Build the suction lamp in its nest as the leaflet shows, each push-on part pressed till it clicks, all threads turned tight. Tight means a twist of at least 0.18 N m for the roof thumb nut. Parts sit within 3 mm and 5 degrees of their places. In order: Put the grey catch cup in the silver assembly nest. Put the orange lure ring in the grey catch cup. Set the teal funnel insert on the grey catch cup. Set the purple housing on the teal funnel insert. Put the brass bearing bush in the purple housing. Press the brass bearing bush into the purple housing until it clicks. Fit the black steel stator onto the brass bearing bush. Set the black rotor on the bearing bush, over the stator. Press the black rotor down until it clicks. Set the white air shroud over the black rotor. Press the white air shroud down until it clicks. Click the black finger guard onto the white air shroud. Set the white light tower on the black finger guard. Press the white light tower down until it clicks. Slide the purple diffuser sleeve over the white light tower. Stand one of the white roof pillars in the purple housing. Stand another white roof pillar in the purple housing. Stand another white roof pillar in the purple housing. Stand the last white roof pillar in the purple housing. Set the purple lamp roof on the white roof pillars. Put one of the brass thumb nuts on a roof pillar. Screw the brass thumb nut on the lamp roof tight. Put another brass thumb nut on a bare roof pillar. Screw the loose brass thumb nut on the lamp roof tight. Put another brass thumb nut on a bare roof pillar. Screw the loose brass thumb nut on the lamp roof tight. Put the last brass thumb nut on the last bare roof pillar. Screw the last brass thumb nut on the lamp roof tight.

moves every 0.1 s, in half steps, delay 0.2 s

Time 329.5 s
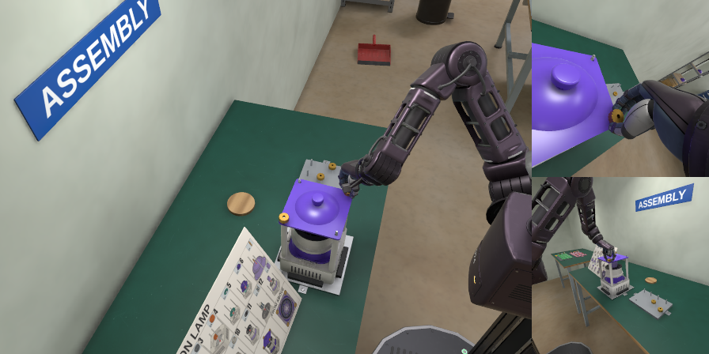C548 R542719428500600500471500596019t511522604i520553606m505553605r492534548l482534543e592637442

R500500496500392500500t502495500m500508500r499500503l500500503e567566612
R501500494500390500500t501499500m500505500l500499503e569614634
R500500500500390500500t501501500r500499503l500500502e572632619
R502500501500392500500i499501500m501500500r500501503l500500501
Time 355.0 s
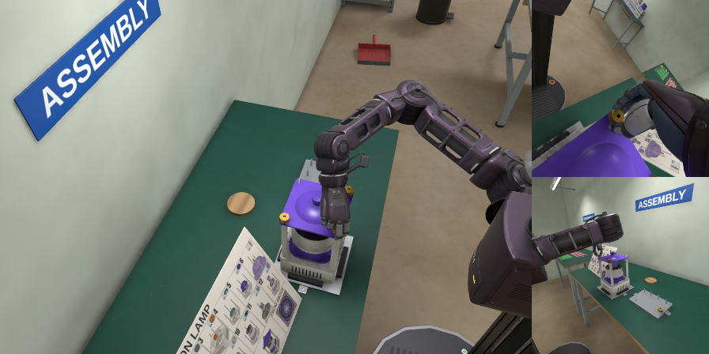C548 R532717398500600500504500400019t512523605i520554606m506554606r492536547l482535542e580676460

R502506496500508500500
R502506496500546500500e529480517
R500502496500586500500t502512497i500496499m499495498
R502500496500600500500
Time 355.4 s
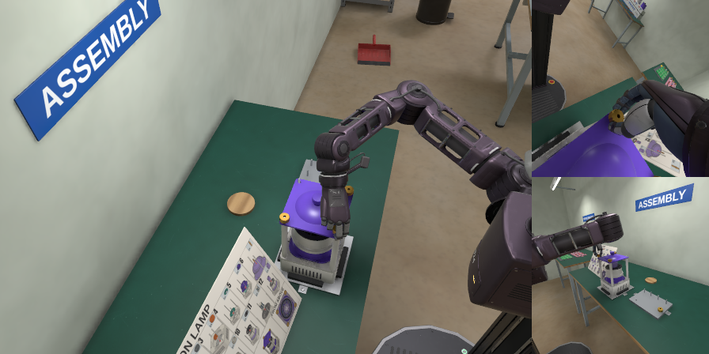C548 R532718398500600500502500400019t512522605i520553605m506554606r492536547l482535542e580676461

R500500496500598500500e545412491
R500500496500592500500t503514496i499496498m500494498
R500500496500584500500t504515495i499495498m500493497
R500500496500580500500t504516495e505440460
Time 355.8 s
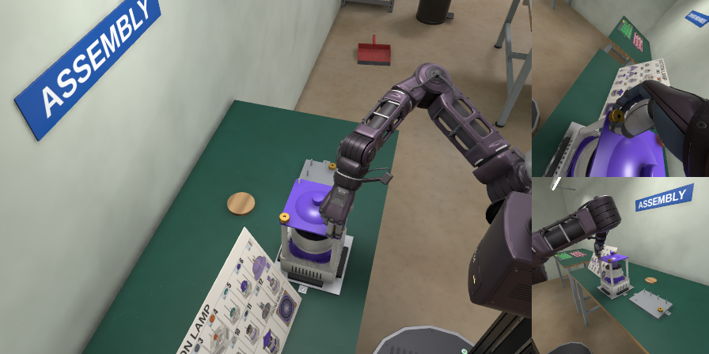C548 R532718397500600500440501420018t511523605i520553605m505554605r492536547l482535542e590663462

R500500496500590500500e488466462
R497500496500600500500
R497500496500610500500t503514496i499494498m500491497
R497498496502612501500e456462410
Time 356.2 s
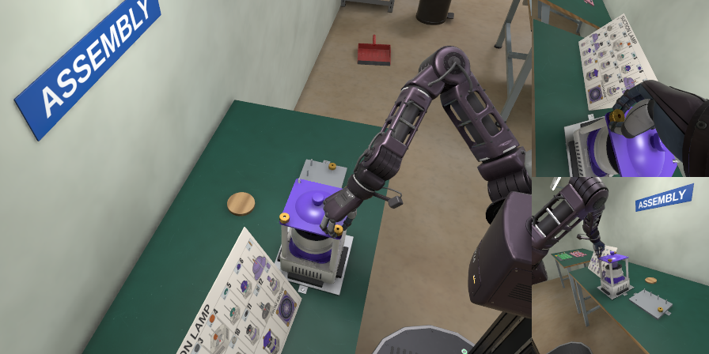C548 R532718397501600500404501471018t512524604i520553605m505555605r492536547l482535542e592649454

R497500496502612501500e458458393
R497500496502614501500e459468390
R499500497503612499500e467476389
R498500499501612498500t503514496i499495499m499493498e477478381
